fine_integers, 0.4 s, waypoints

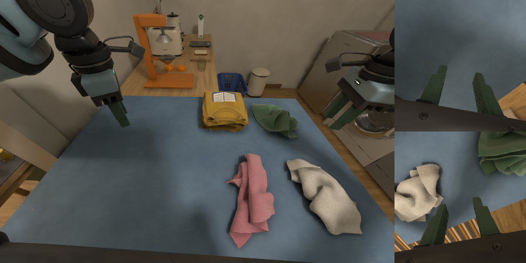R 514 -361 968, 0 0 -100, 98 -21 -1, 38. L 466 206 997, 0 0 -100, -86 -51 0, 40. Base. Head 3 48. Camera 219 4 1224, 67 3 -74, 5 -100 0
51363,-36056,96767,-24355,-19744,11,3802,46621,20551,99724,27269,-15582,72,4046,0,0,0,521,8383

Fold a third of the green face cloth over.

54050,-36444,93892,-19685,-24415,-12,3802,46618,20560,99749,27268,-15580,75,4046,-14,17,3,524,8383
